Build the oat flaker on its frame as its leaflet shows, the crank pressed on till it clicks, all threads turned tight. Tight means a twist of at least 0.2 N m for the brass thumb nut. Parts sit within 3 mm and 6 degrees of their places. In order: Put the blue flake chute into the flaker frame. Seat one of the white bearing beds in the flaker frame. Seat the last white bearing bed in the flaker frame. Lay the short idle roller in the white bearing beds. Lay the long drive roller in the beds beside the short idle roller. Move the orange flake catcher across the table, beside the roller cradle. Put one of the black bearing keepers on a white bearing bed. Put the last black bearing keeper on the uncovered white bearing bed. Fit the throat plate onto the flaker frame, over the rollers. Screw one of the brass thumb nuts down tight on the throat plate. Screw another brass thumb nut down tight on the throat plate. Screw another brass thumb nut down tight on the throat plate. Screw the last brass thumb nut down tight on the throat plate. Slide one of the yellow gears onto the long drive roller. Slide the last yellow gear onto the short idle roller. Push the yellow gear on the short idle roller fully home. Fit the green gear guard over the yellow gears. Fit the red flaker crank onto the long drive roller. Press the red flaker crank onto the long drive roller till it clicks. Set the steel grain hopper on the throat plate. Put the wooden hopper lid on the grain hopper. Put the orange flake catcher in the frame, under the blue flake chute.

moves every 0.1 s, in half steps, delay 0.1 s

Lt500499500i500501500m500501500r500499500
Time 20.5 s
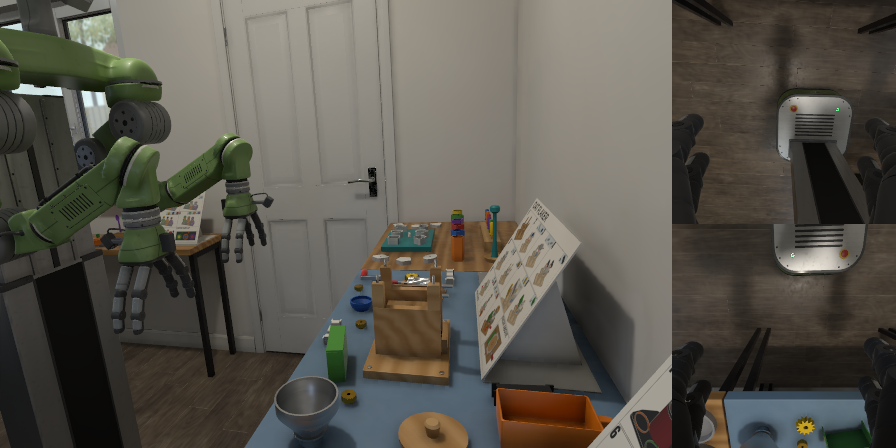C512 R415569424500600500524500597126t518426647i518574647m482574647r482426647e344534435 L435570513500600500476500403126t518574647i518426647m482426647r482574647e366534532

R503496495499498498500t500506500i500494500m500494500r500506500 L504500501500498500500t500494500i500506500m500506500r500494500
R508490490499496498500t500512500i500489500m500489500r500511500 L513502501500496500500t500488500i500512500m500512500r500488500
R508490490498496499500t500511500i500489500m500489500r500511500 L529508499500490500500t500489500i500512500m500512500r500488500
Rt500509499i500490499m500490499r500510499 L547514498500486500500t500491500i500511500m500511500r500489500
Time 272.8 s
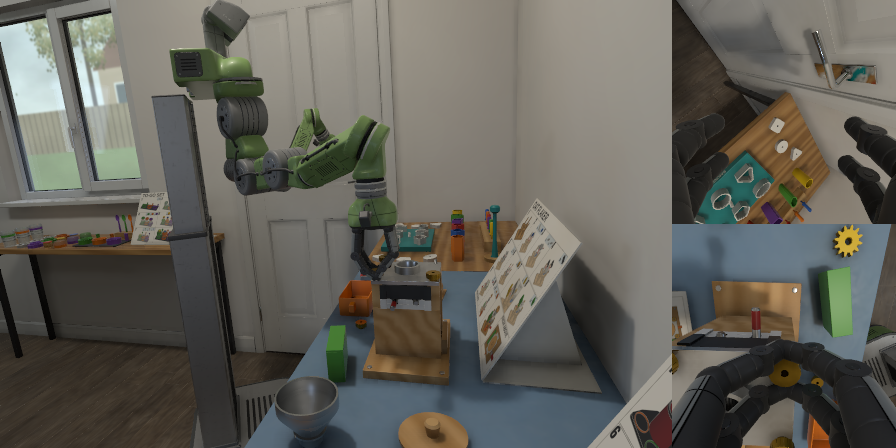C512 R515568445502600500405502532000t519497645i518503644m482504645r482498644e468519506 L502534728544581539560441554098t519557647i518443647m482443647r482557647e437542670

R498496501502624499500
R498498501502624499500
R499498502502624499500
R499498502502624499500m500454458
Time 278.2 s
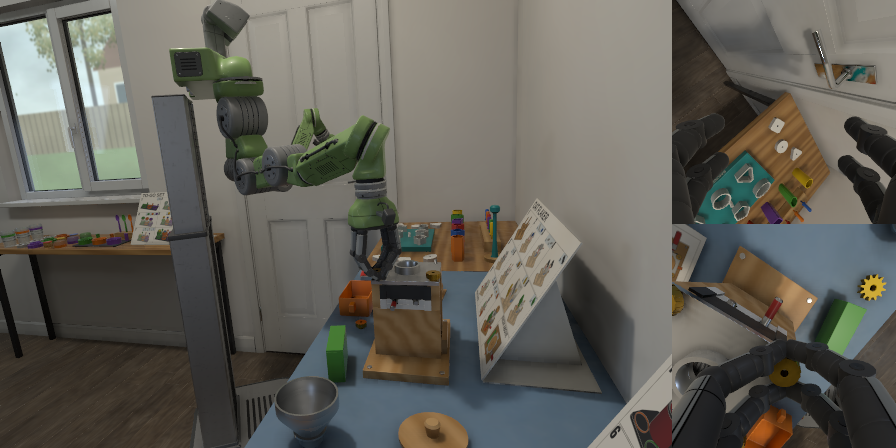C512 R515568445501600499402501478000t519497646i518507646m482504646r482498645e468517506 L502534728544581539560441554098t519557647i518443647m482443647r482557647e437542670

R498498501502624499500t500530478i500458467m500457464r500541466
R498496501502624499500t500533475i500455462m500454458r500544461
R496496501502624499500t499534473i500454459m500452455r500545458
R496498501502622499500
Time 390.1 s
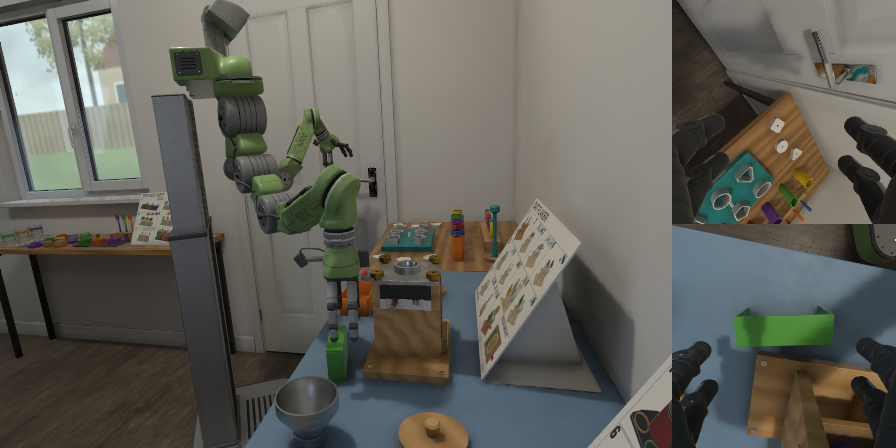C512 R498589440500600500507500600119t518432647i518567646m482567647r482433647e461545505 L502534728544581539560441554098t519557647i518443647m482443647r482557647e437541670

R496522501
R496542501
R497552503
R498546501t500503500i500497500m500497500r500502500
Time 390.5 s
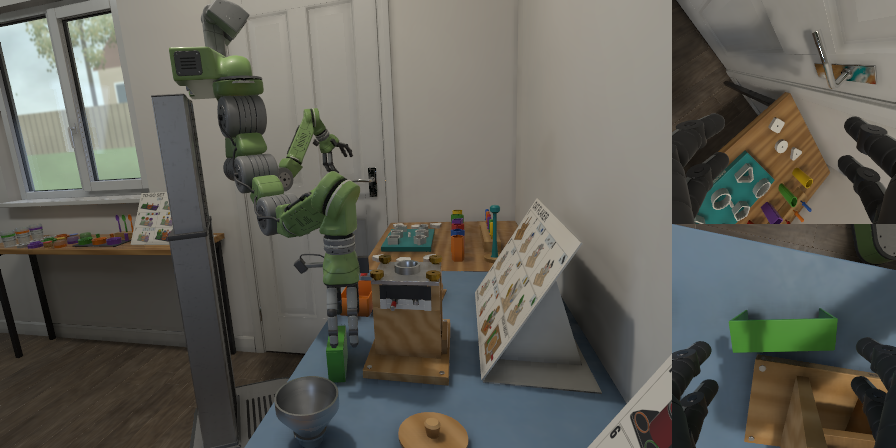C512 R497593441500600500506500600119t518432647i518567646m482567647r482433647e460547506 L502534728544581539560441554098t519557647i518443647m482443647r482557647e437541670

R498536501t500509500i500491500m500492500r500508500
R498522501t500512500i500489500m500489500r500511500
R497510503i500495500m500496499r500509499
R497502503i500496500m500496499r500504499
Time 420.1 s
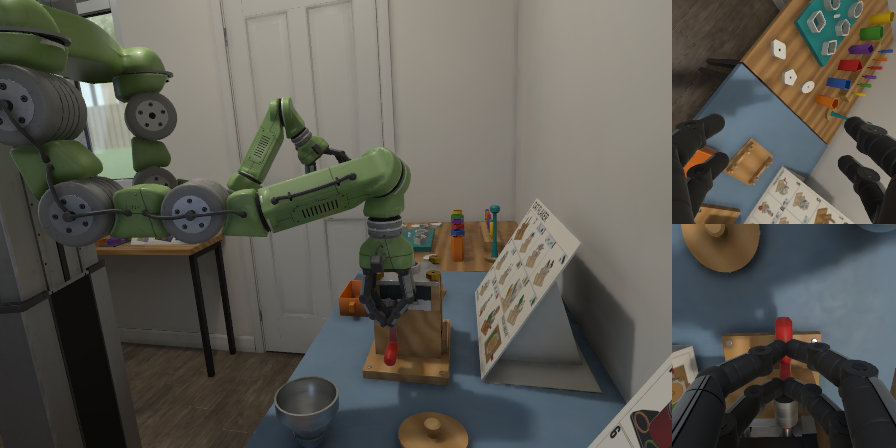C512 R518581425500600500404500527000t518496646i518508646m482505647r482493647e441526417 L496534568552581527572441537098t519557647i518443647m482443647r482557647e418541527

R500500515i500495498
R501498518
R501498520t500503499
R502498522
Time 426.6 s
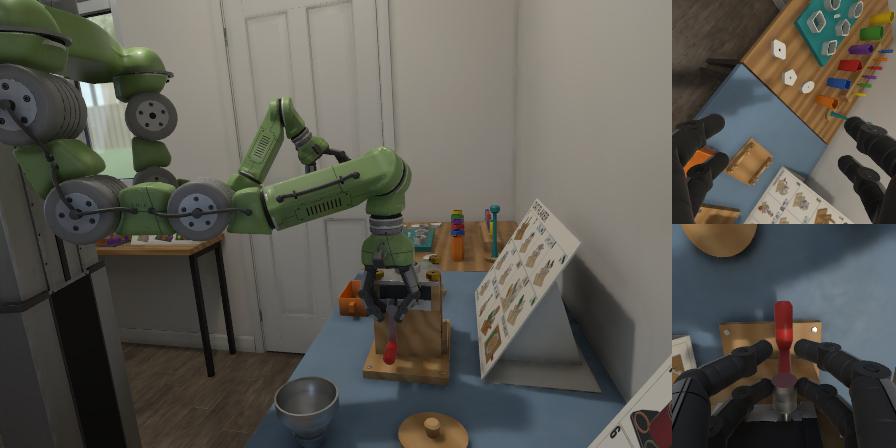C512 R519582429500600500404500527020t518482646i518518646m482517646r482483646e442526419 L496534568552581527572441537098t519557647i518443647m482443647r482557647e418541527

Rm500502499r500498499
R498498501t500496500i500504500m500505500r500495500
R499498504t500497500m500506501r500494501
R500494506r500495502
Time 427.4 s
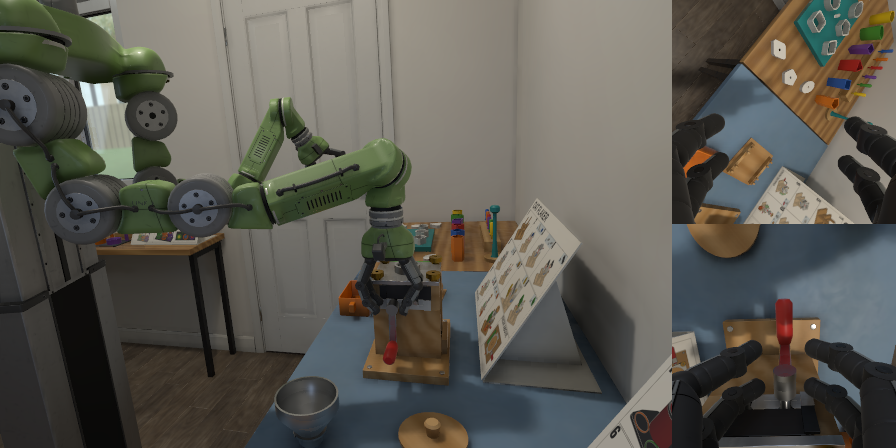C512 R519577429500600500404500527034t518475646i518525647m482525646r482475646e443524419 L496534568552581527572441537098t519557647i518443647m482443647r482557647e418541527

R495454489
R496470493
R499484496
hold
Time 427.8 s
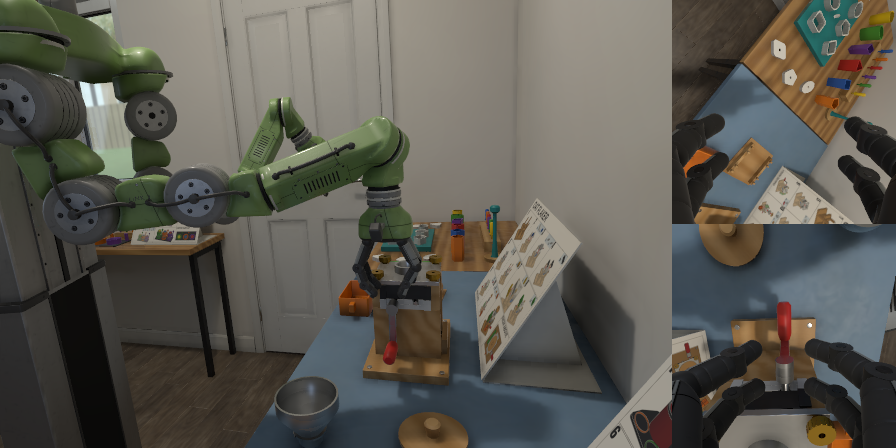C512 R519569427500600500404500527034t518475646i518525646m482525646r482475646e443520419 L496534568552581527572441537098t519557647i518443647m482443647r482557647e418541527

hold
hold
R493500496t500494500i500506500m500506500r500494500
R487500491500502500500t500488500i500512500m500512500r500488500
R481502482500506500500t500484500i500516500m500516500r500483500
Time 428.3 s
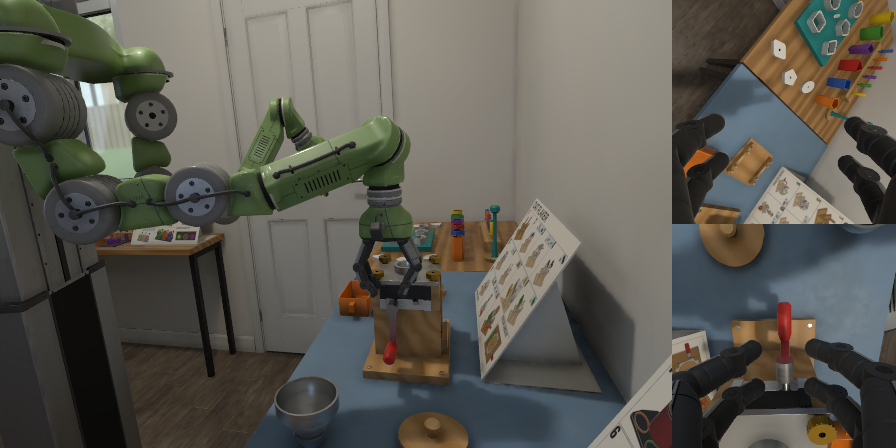C512 R518569427500600500404500527036t518474646i518526647m482526646r482474647e443520418 L496534568552581527572441537098t519557647i518443647m482443647r482557647e418541527

R475502476500510500500t500483500i500518500m500518500r500482500
R467506469500512500500t500482500i500519500m500519500r500481500
R464506464500514500500t500482500i500519500m500519500r500481500
R461508463500514500500t500482500i500518500m500519500r500482500
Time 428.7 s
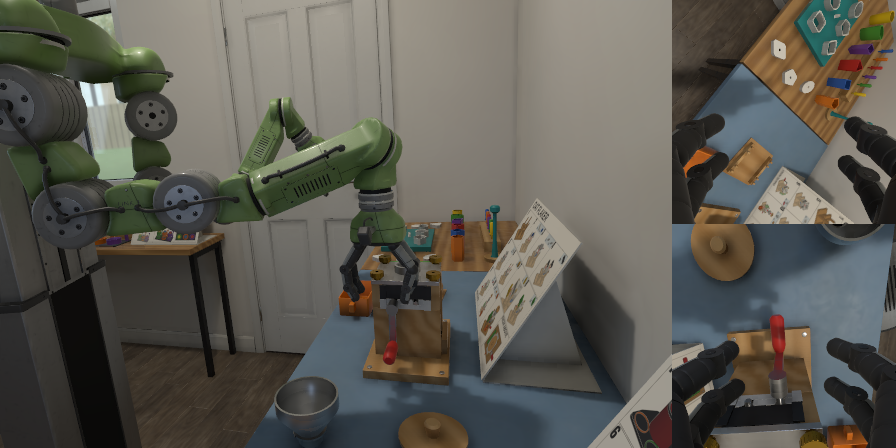C512 R514570423500600500405500533077t518453647i518546647m482546647r482454647e438522416 L496534568552581527572441537098t519557647i518443647m482443647r482557647e418541527

R461508463500514500500
R462508465500514500500t500494500
R462506465499514502500m500502500
R461506463499514502500
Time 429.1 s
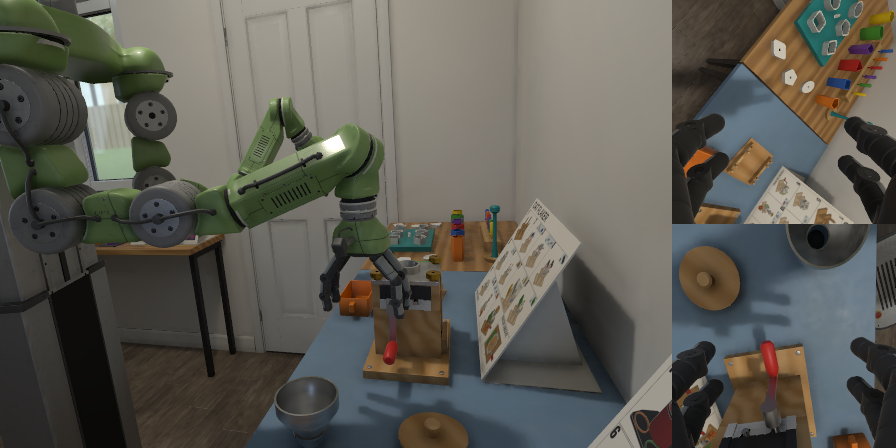C512 R506572415501600500409501542112t518436647i518563647m482564647r482437647e430526413 L496534568552581527572441537098t519557647i518443647m482443647r482557647e418541527

R462508465501514502500
R462508465500514500500
R462508465500514500500
R461508463500514500500
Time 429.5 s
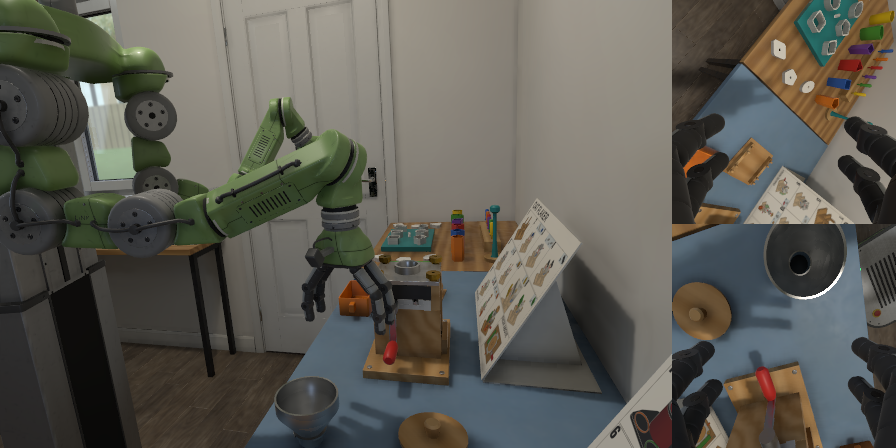C512 R499573408501600500414501551113t518435647i518564647m482565647r482436647e423529411 L496534568552581527572441537098t519557647i518443647m482443647r482557647e418541527

R461508463501514502500e471502491
R462508465499514502500e471502491
R462506465498514501500e471504493
R462508465500512500500e471508493
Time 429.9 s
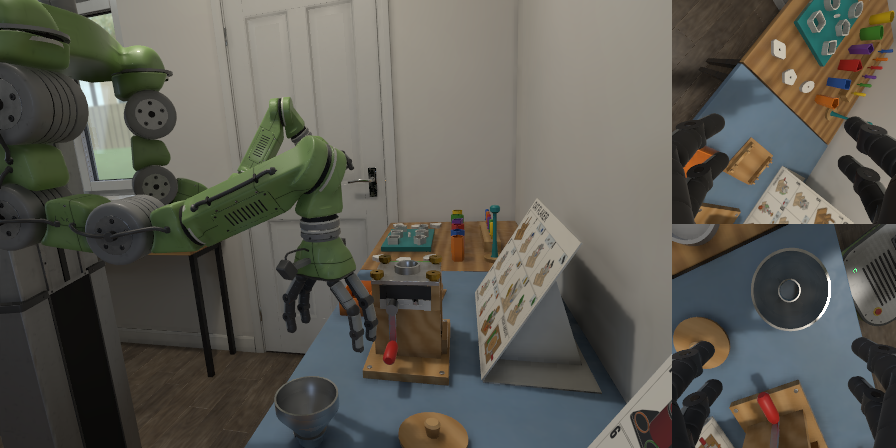C512 R491575401501600500420500560113t518435647i518564647m482565647r482436647e416530409 L496534568552581527572441537098t519557647i518443647m482443647r482557647e418541527

R464508464500512500500
R465516468501512502500
R468524471501512502500
R478536481
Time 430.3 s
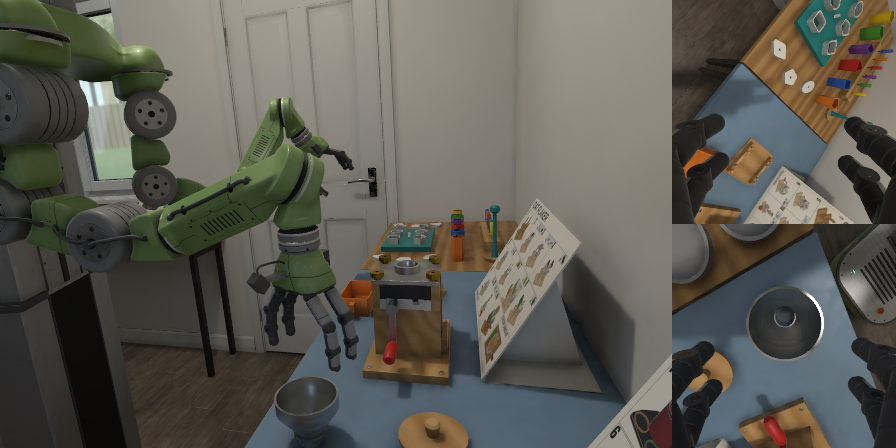C512 R484577394501600500426500567113t518435647i518564647m482565647r482436647e409532408 L496534568552581527572441537098t519557647i518443647m482443647r482557647e418541527

R492542492
R499530498
hold
hold
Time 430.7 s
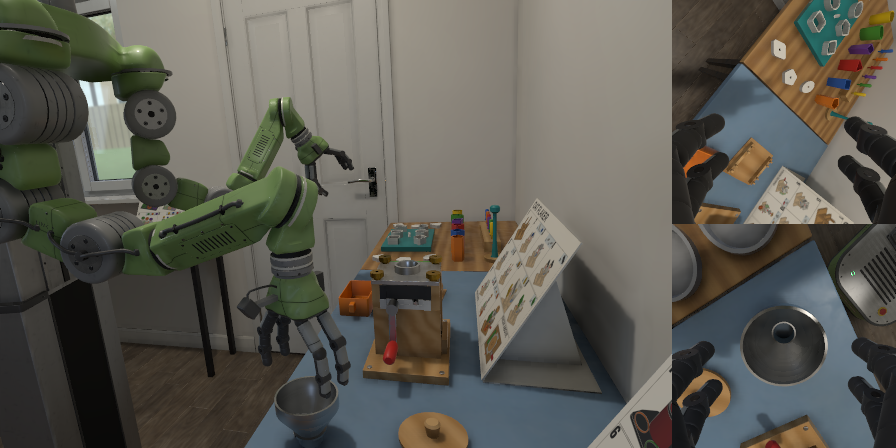C512 R481585391500600500428500569113t518435647i518564647m482565647r482436647e407536407 L496534568552581527572441537098t519557647i518443647m482443647r482557647e418541527

hold
R496520501499502498500e498520501 Le509508502
R496540501
R498552499
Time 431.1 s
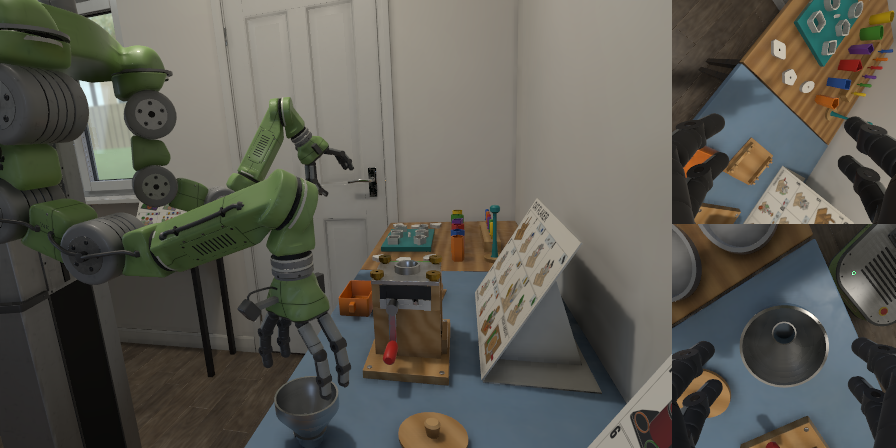C512 R481586391500600500428500569113t518435647i518564647m482565647r482436647e407538407 L496534568552581527572441537098t519557647i518443647m482443647r482557647e418542527

R501546498t500504500i500498500m500498500r500502500
R498540499t500510500i500493500m500492500r500507500
R498524501t500513500i500489500m500488500r500511500
Ri500489500m500489500r500511500
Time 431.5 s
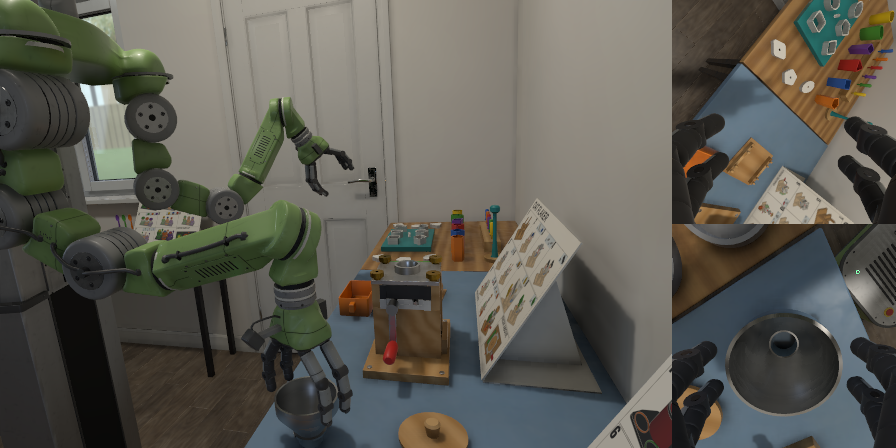C512 R481596391500600500428500570106t518440647i518561647m482562647r482439647e406543408 L496534568552581527572441537098t519557647i518443647m482443647r482557647e419542528

Rt500505500i500489500m500489500r500511500
Rt500503500i500496500m500495500r500504500
R498500499t500495500i500497500m500496500r500504500
Rt500503501i500486500m500486500r500514500
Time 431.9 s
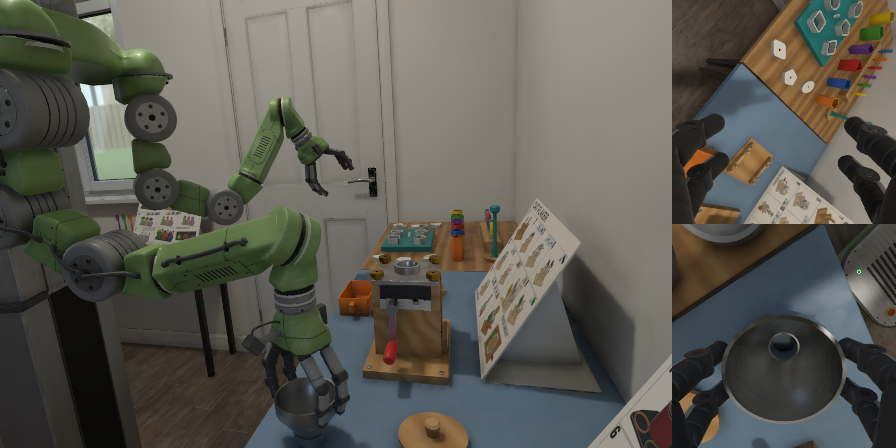C512 R481597391501600500428500570088t518448647i518552647m482552647r482448647e406544408 L496534568552581527572441537098t519557647i518443647m482443647r482557647e419542528

Rt500512501i500476499m500476499r500525499
Rt500515501i500473498m500472498r500529498
Rm500474498
Rt500513500
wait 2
R498482501
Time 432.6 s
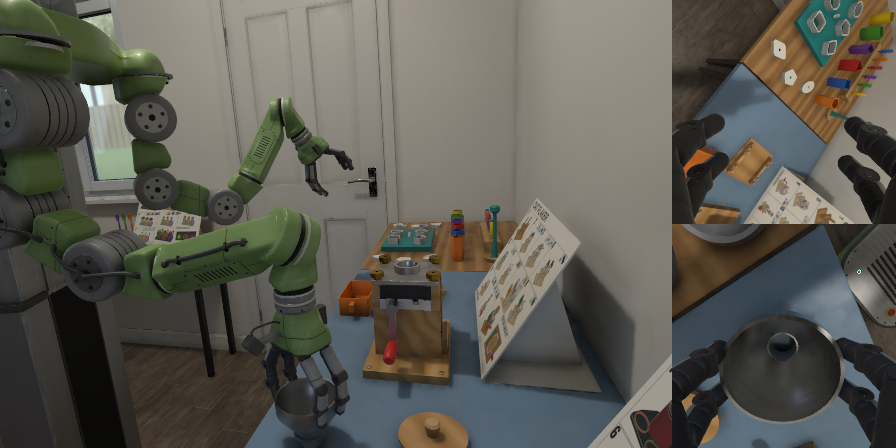C512 R481598391501600500428500570085t519448648i518548647m482549647r482448647e406544408 L496534568552581527572441537098t519557647i518443647m482443647r482557647e419542528

R501462502
R509438510500496500500
R519424526498494501500
R537418548498490501500
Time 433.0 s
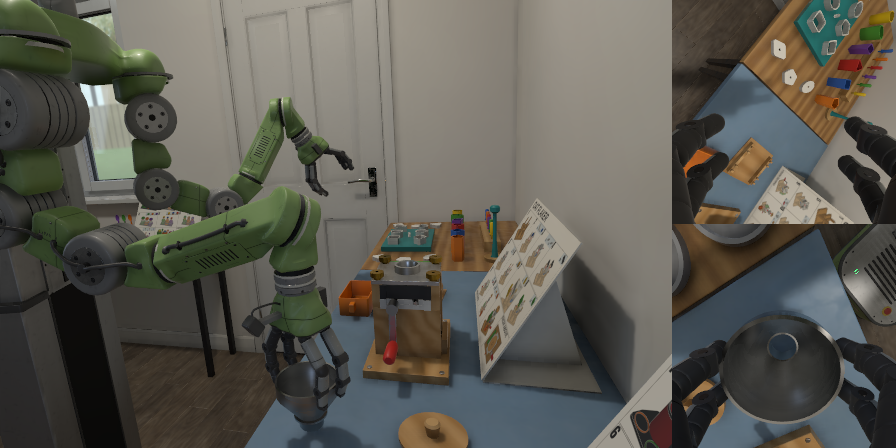C512 R482589393501600500427501569085t519448648i518548647m482549647r482448647e407541408 L496534568552581527572441537098t519557647i518443647m482443647r482557647e419542528

R551420567500484500500
R560422577502482499500
R562422579500482500500
R562422579500482500500
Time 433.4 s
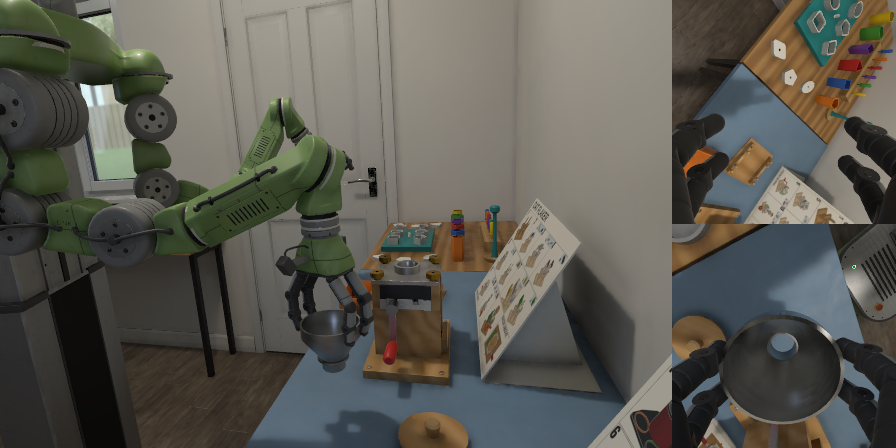C512 R493573407500600499420501560085t519448648i518548647m482549647r482448647e417532410 L496534568552581527572441537098t519557647i518443647m482443647r482557647e419542528

R560422577502482499500
R558422578502482499500
R560420577502482499500e567422534 Le502502499
R560422577501482498500
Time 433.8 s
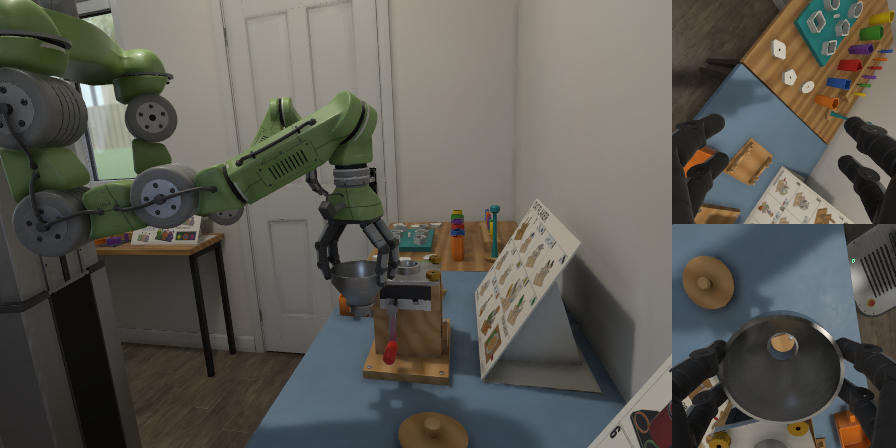C512 R507557423500600499413500549085t519448648i518548647m482549647r482448647e431519416 L496534568552581527572441537098t519557647i518443647m482443647r482557647e419542528

R562428579501482498500
R564446585501480498500
R569460587501480498500
R568482584501480498500
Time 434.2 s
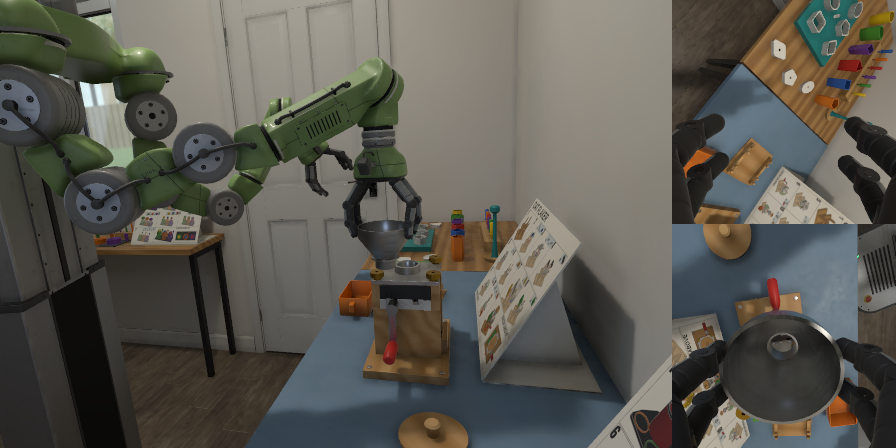C512 R520544441499600499407499537085t519448648i518548647m482549647r482448647e446504424 L496534568552581527572441537098t519557647i518443647m482443647r482557647e419542528

R559500575501482498500
R537516548501488496500
R515524519
hold
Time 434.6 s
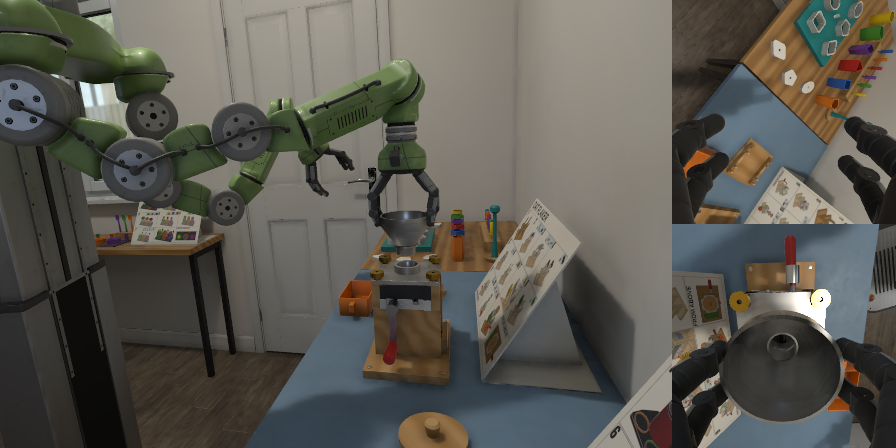C512 R531544454499600499404500527085t519448648i518548647m482549647r482448647e458496433 L496535568552581527572441537098t519557647i518443647m482443647r482557647e419542528

R497508495
hold
hold
hold
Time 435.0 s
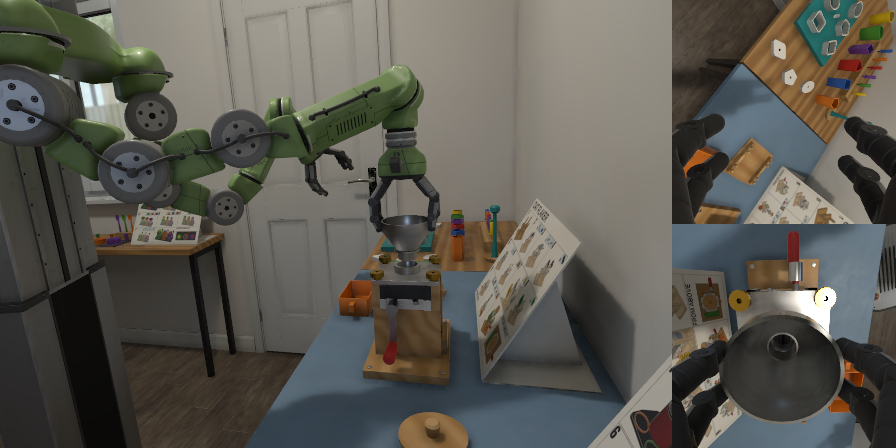C512 R531546454501600500404501527085t519448648i518548647m482549647r482448647e458499433 L496534568552581527572441537098t519557647i518443647m482443647r482557647e419542528

R497502497
R495504495
R495506495
R495510495
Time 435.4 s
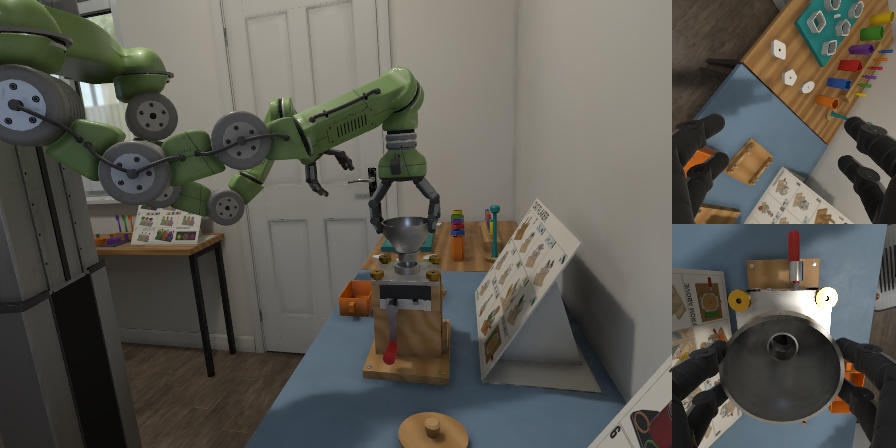C512 R531547454501600499404501527085t519448648i518548647m482549647r482448647e457500433 L496535568552581527572441537098t519557647i518443647m482443647r482557647e419542528

R495516497
R495524497
R496526499
R498522499
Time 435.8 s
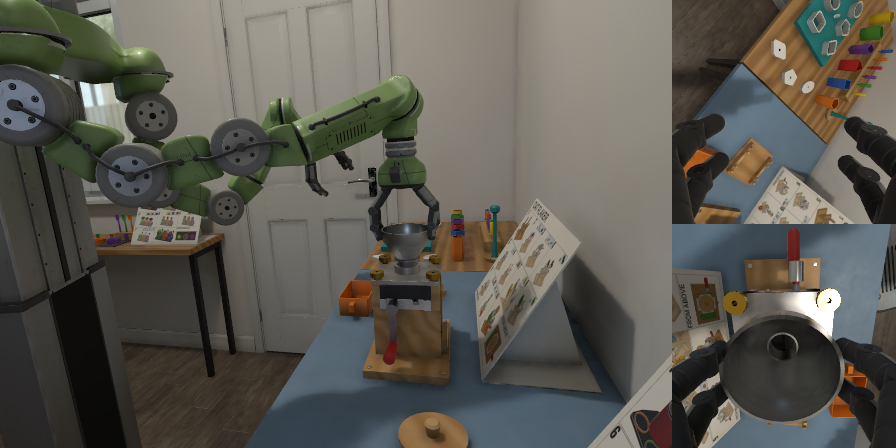C512 R531552454501600499404501527085t519448648i518548647m482549647r482448647e457503433 L496534568552581527572441537098t519557647i518443647m482443647r482557647e419542528

R498512499
R497504497
R495502497499500498500
hold
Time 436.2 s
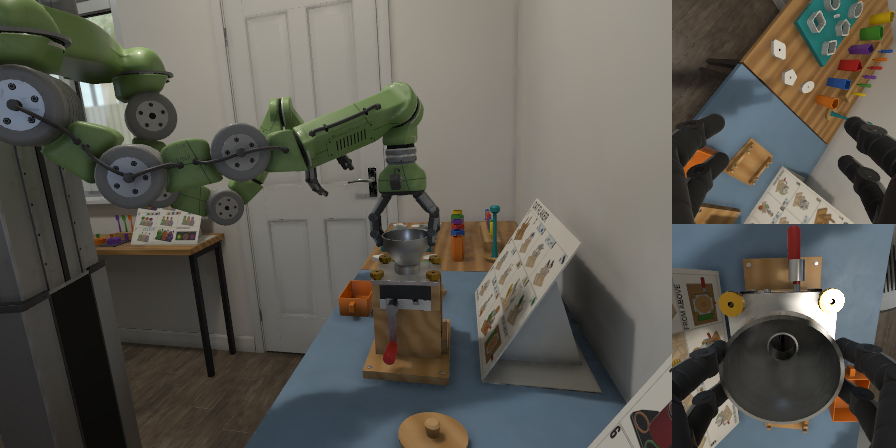C512 R531554454501600500404501527085t519448648i518548647m482549647r482448647e457505433 L496534568552581527572441537098t519557647i518443647m482443647r482557647e419542528

hold
R497502497t499510500i501481499m501481499r501523499
Rt500503500i500494500m500493500r500508500
Rt500499500i500501500m500501500r500499500
Rt500499500i500501500m500501500r500499500
Rt500498500i500502500m500502500r500499500
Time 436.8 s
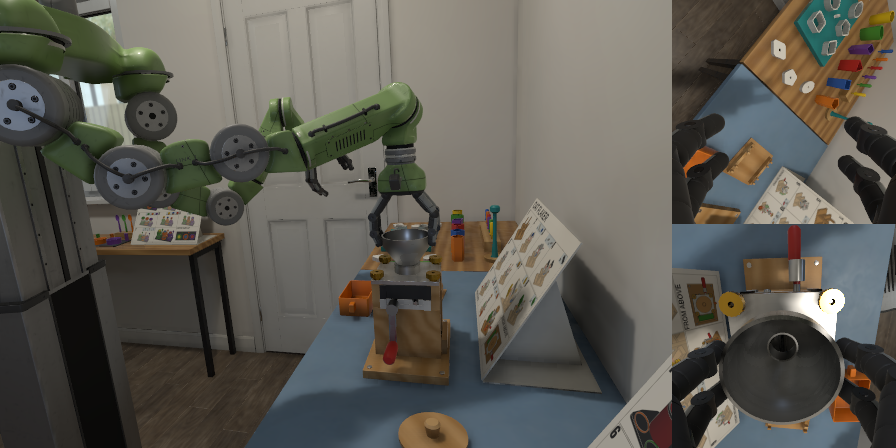C512 R531554454501600499404501527088t519446647i518550647m482550647r482446646e457505433 L496534568552581527572441537098t519557647i518443647m482443647r482557647e419542528

Rt500498500i500502500m500502500r500498500
Rt500496500i500506500m500506500r500496500
Rt500498500r500496500
Rm500504500r500498500
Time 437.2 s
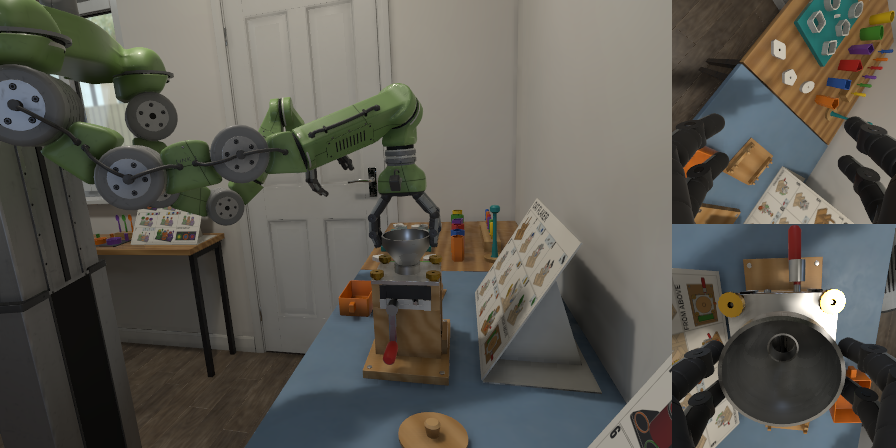C512 R531554454501600499404501527095t519443647i518554647m482554647r482443647e457505433 L496534568552581527572441537098t519557647i518443647m482443647r482557647e419542528

Rr500501500
Rt500499499i500503500m500502500r500499500
R498488499t500495499i500506500m500505500r500496500
R498474499m500505500
R498454499
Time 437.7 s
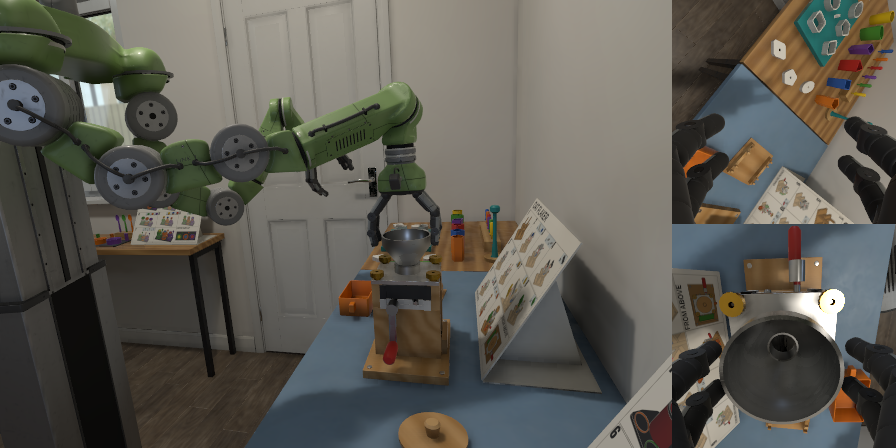C512 R531553454501600499404502527104t519440647i518560647m482559647r482440647e457505433 L496534568552581527572441537098t519557647i518443647m482443647r482557647e419542528

R495444497
R495448497
R495464497
R497480497
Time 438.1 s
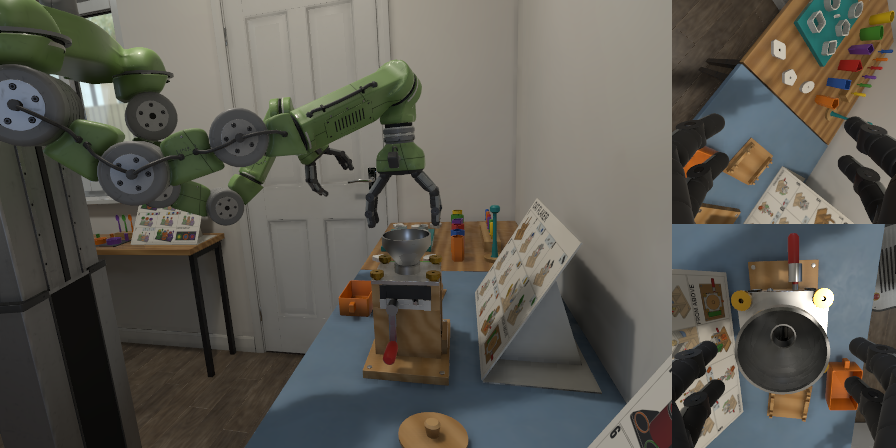C512 R531543454502600499404502527108t519438646i518562647m482561647r482438647e457499433 L496534568552581527572441537098t519557647i518443647m482443647r482557647e419542528

hold
hold
hold
R496502486t500498500i500502500m500502500r500498500
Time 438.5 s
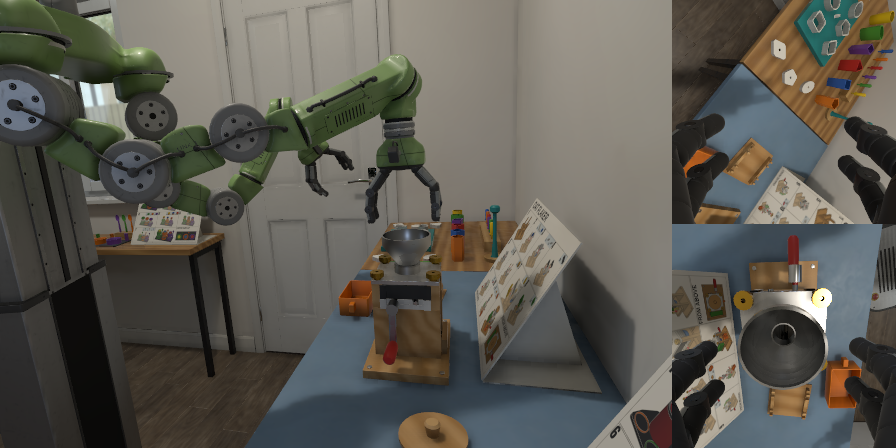C512 R531542454501600499404501527108t519438646i518562647m482561647r482438647e457497433 L496534568552581527572441537098t519557647i518443647m482443647r482557647e419542528

R495506472t500496500i500504500m500505500r500496500
R494514446m500504500r500496500
R494522423
R494530400501498502500
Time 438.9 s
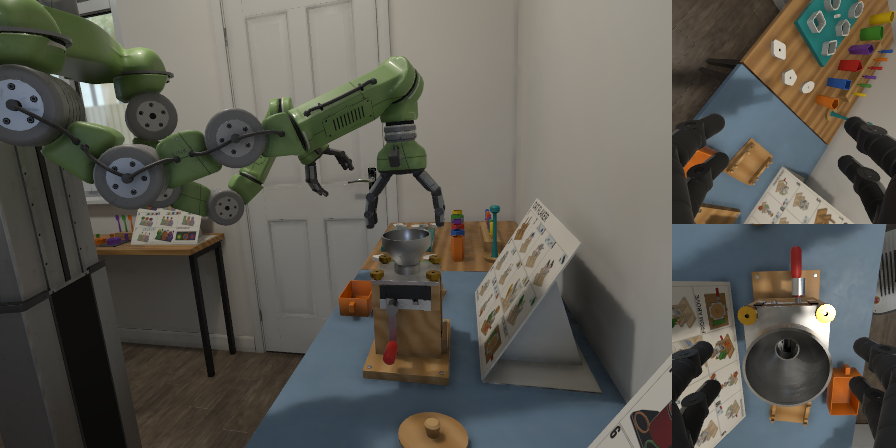C512 R530544446502600499404502527116t519434646i518566647m482566647r482435647e456499430 L496535568552581527572441537098t519557647i518443647m482443647r482557647e419542528

R493536388
R493546386
R492556392500498500500
R492568399
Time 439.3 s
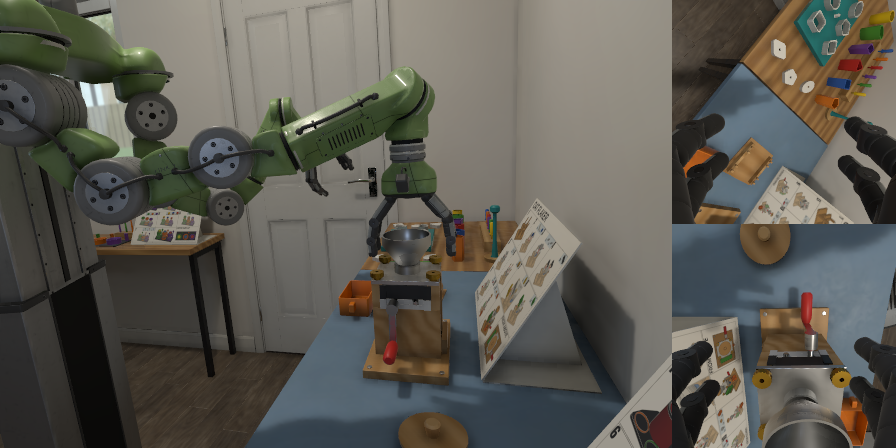C512 R529553424501600500403501526116t519434646i518566647m482566647r482434647e454506419 L496534568552581527572441537098t519557647i518443647m482443647r482557647e419542528

R494576406
R494586413500500500500
R495592417
R495594419
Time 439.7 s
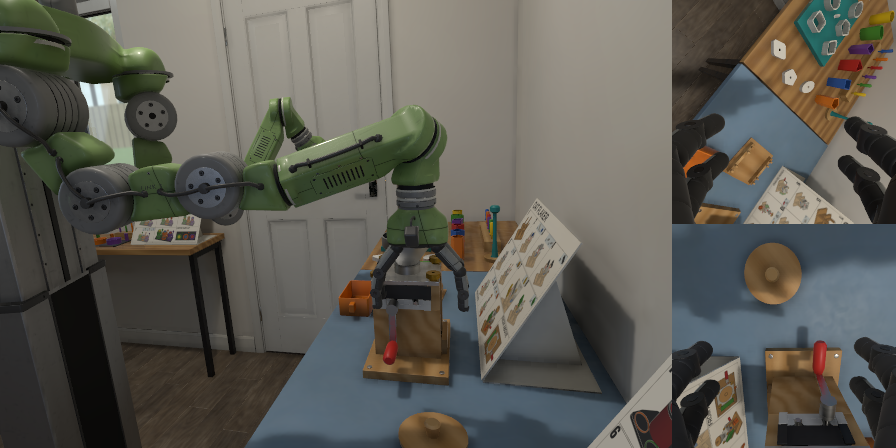C512 R529569405500600500403500525116t519434646i518566647m482566647r482434647e452515410 L496534568552581527572441537098t519557647i518443647m482443647r482557647e419542528

R496594420
R495594425499498498500
R496590437
R496576462
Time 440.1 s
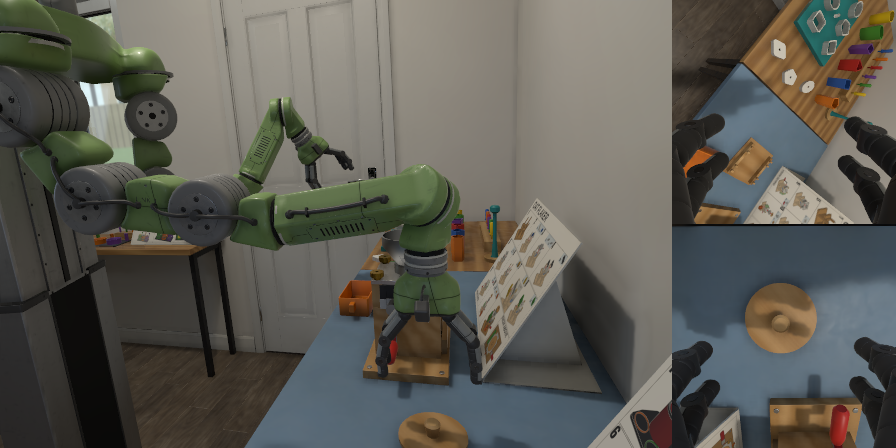C512 R528589389500600500403500524116t519434646i518566647m482566647r482434647e451523402 L496534568552581527572441537098t519557647i518443647m482443647r482557647e419542528

R498558486499500498500
R498530499
R498508501
hold
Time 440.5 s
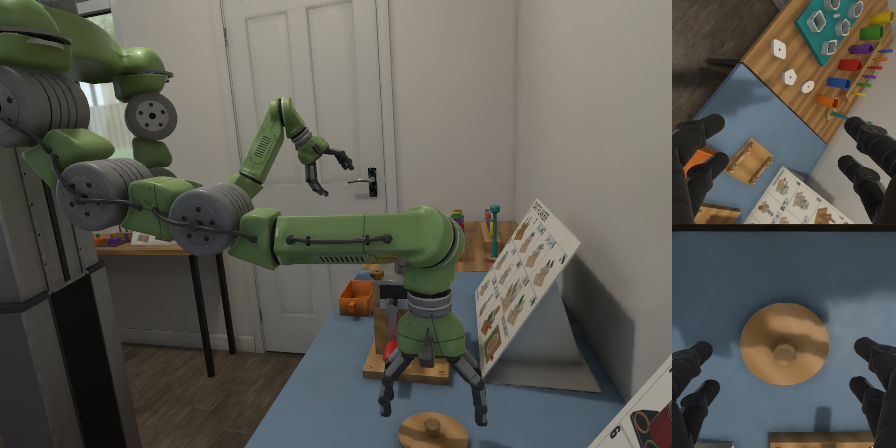C512 R528600386500600501403500524116t519434646i518566647m482566647r482434647e452526399 L496534568552581527572441537098t519557647i518443647m482443647r482557647e419542528

hold
hold
hold
R496520501
R496540501
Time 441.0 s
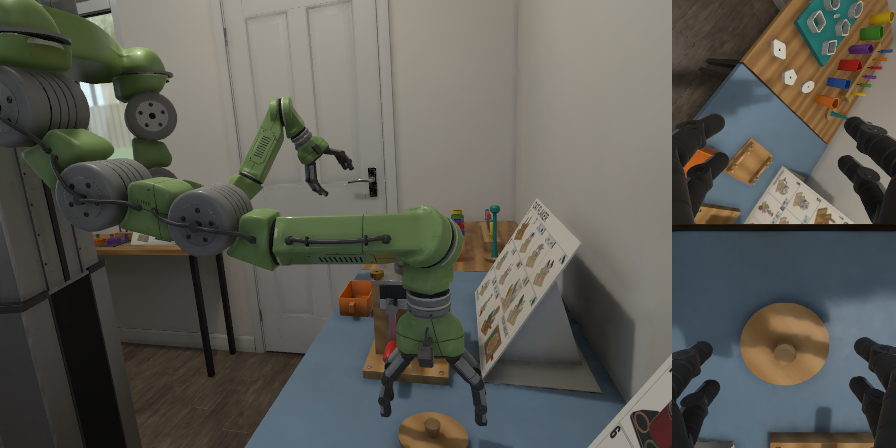C512 R528600386500600500403500524116t519434646i518566647m482566647r482434647e452527400 L496534568552581527572441537098t519557647i518443647m482443647r482557647e419542528

R496550501
R500546500t500505500i500498500m500498500r500503500
R498536501t500510500i500493500m500492500r500508500
R498522501t500513500i500489500m500489500r500512500
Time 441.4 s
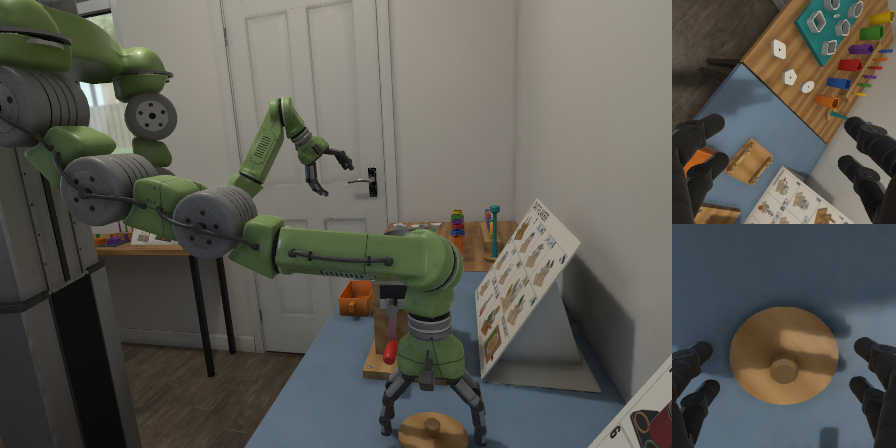C512 R528609386500600500403500524115t519435646i518565647m482566647r482435647e454528399 L496534568552581527572441537098t519557647i518443647m482443647r482557647e419542528

Ri500489500m500489500r500512500
R496500501t500505500i500490500m500490500r500505500
Rt500499501i500501500m500500499r500505500
Rt500497501i500495501m500495501r500507501
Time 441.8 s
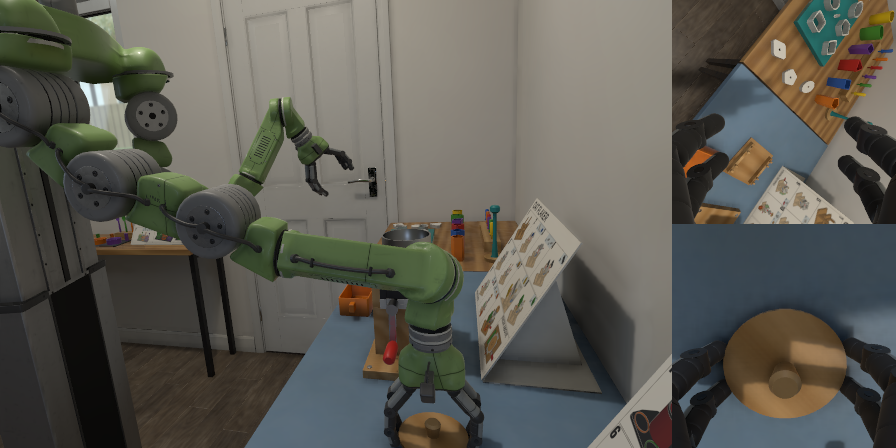C512 R528612386500600500403500524093t519446646i518555647m482555647r482446647e455528399 L496534568552581527572441537098t519557647i518443647m482443647r482557647e419542528

Rt500505502i500485501m500485501r500518501
Rt500513501i500473499m500472500r500528499
Rt500514500i500472498m500472498r500529498
Rm500474498r500530498
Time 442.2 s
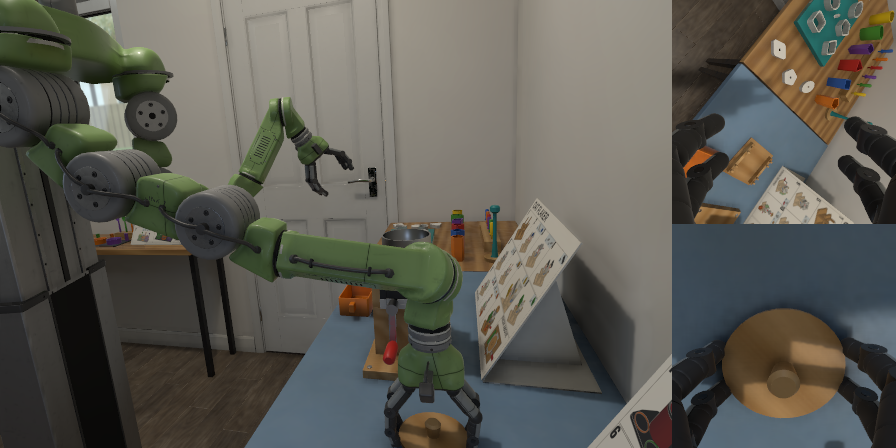C512 R528612386500600500403500524090t519447648i518552647m482552647r482447647e454528399 L496534568552581527572441537098t519557647i518443647m482443647r482557647e419542528

hold
Ri500475499r500529498
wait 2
R498480499
R496456501
R497426511
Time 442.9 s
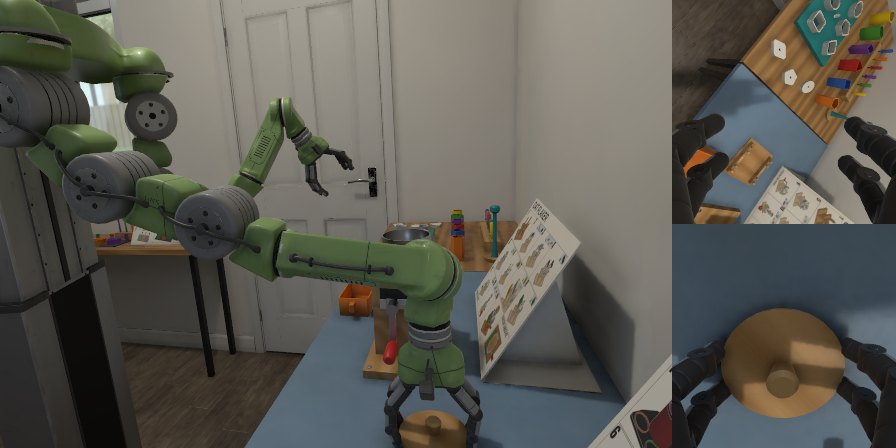C512 R528610386501600500403501524090t519447648i518552647m482551647r482447647e454528399 L496534568552581527572441537098t519557647i518443647m482443647r482557647e419542528

R496404526
R500388546
R499382560
R501380566
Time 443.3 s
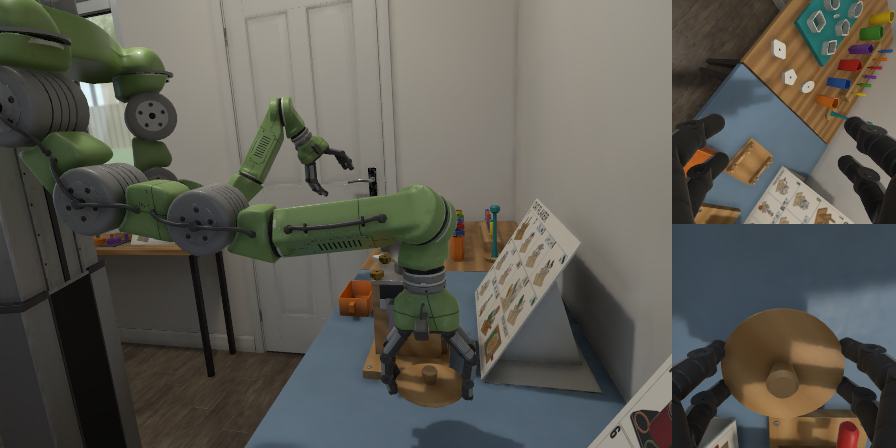C512 R528590392502600500403501524090t519447648i518552647m482551647r482447647e450527402 L496534568552581527572441537098t519557647i518443647m482443647r482557647e419542528

R501380568
R501380568501502502500
R501380566
R501382568
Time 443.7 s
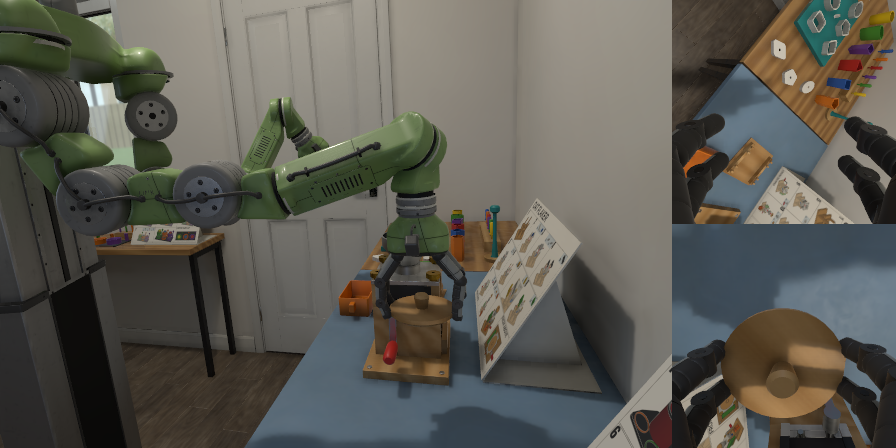C512 R529566406502600500403502525090t519447648i518552647m482551647r482447647e451518408 L496534568552581527572441537098t519557647i518443647m482443647r482557647e419542528

R501392574
R502410586
R503430597501502502500
R502456611
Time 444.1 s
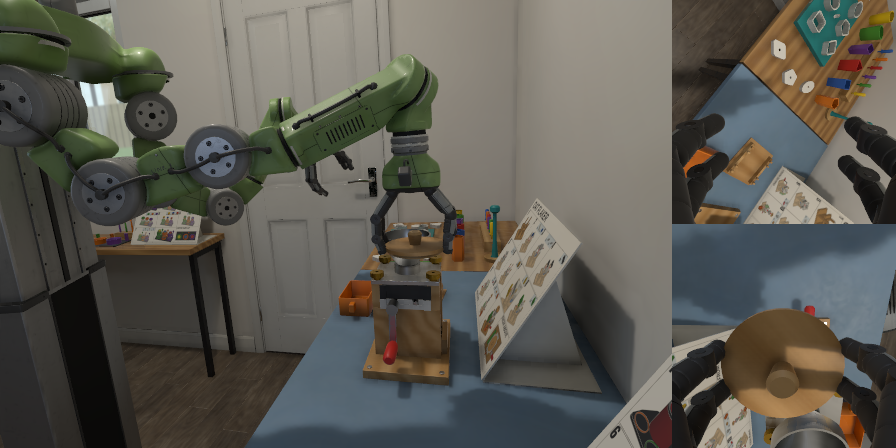C512 R530546422501600500403501525090t519447648i518552647m482551647r482447647e454505416 L496534568552581527572441537098t519557647i518443647m482443647r482557647e419542528

R503476619
R501492622
R502500611
R500514572
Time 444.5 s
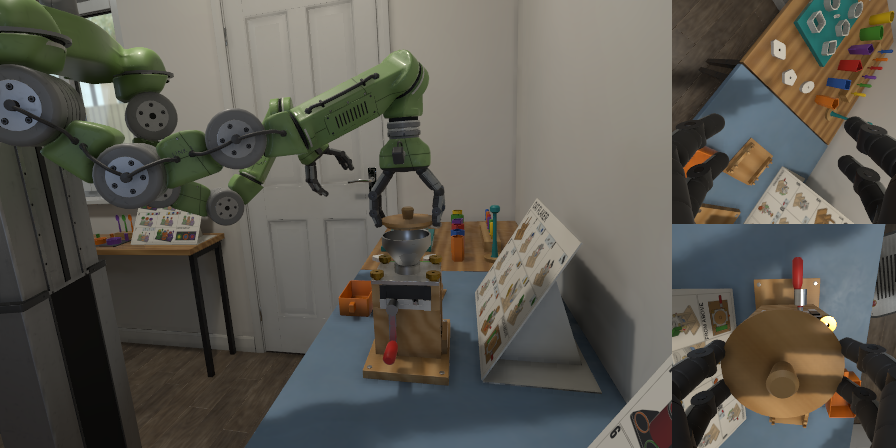C512 R531542447500600500403500526090t519447648i518552647m482551647r482447647e457499428 L496534568552581527572441537098t519557647i518443647m482443647r482557647e419542528

R497524530
R497520503502502499500
hold
hold
